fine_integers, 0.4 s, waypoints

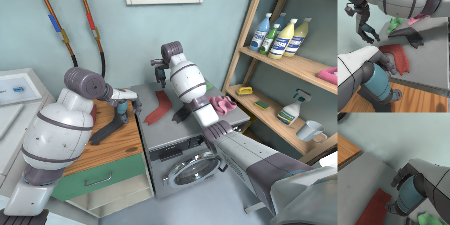R 914 -321 941, -1 0 -100, 100 -6 -1, 46, tips 21 25 153, 30 91 155, 6 91 154. L 684 -71 953, 0 1 -100, -56 83 1, 46, tips 21 -24 153, 30 -91 155, 6 -91 154. Base. Head -26 43. Camera 217 -36 1378, 66 -32 -68, -44 -90 0
91368,-32097,94142,-22870,-21507,102,4582,2134,2465,15324,2970,9096,15495,595,9079,15447,68374,-7100,95257,9151,-30046,-113,4601,2144,-2441,15325,2968,-9070,15494,600,-9094,15444,0,0,0,-4520,7498

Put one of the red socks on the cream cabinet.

91666,-31606,91028,-22707,-21655,52,4580,2152,2463,15323,2972,9017,15494,591,9112,15453,71319,-15384,91601,7707,-30467,71,4591,2162,-2446,15324,2966,-9075,15491,597,-9090,15448,-16,0,0,-4502,7503
